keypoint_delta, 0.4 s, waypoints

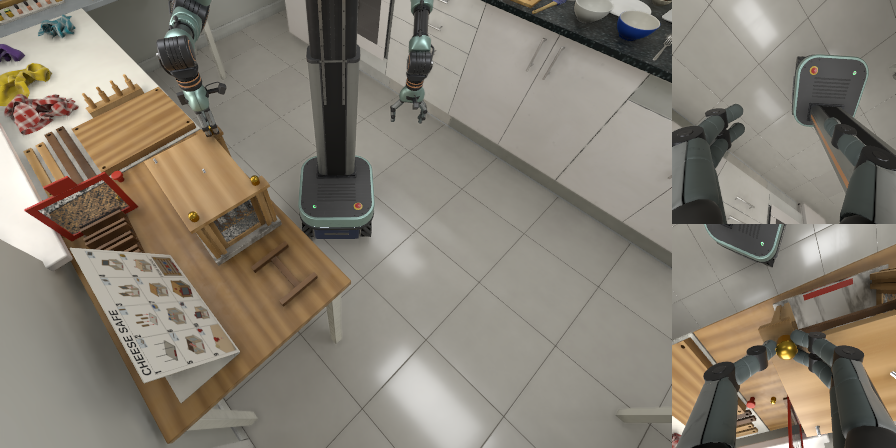R -391 695 755, 0 100 0, 39 0 -92, 14, tips 0 -15 146, 12 15 147, -12 17 146. L 264 905 1020, 0 100 0, -100 0 0, 90, tips 0 54 145, 12 -53 147, -12 -53 147. Base. Camera 1734, -2 86 51, 100 2 0

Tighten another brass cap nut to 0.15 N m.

R501500500523500486477500514t500507497i500495498m500494498 L499500500505500500496500500t500500501i500500500m500500500 B500500500
